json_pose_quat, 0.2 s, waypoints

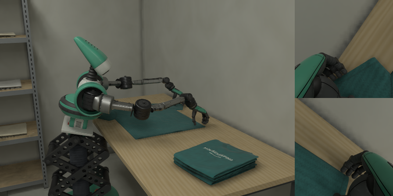R 769 -108 30, 3 2 -100, 98 20 3, 46, tips 15 16 124, 21 78 126, 4 78 125, -12 78 122, -28 80 109. L 769 358 26, 2 0 -100, -97 26 -2, 47, tips 15 -16 124, 21 -78 125, 4 -78 125, -12 -78 122, -27 -81 109. Base. Camera 92 -1896 707, 18 95 -26, 98 -19 -2
{"right": {"position": [0.769, -0.108, 0.030], "rotation": [0.007, 0.631, 0.776, 0.017], "gripper": 0.046, "thumb": [0.015, 0.016, 0.124], "index": [0.021, 0.078, 0.126], "middle": [0.004, 0.078, 0.125], "ring": [-0.012, 0.078, 0.122], "little": [-0.028, 0.080, 0.109]}, "left": {"position": [0.769, 0.358, 0.026], "rotation": [0.007, -0.610, 0.793, -0.006], "gripper": 0.047, "thumb": [0.015, -0.016, 0.124], "index": [0.021, -0.078, 0.125], "middle": [0.004, -0.078, 0.125], "ring": [-0.012, -0.078, 0.122], "little": [-0.027, -0.081, 0.109]}, "base": [0.000, 0.000, 0.000]}

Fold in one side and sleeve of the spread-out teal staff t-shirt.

{"right": {"position": [0.768, -0.108, 0.026], "rotation": [0.009, 0.633, 0.774, 0.017], "middle": [0.004, 0.077, 0.125]}, "left": {"position": [0.767, 0.358, 0.022], "rotation": [0.006, -0.610, 0.793, -0.005], "gripper": 0.046, "thumb": [0.015, -0.016, 0.125], "index": [0.021, -0.078, 0.126]}}
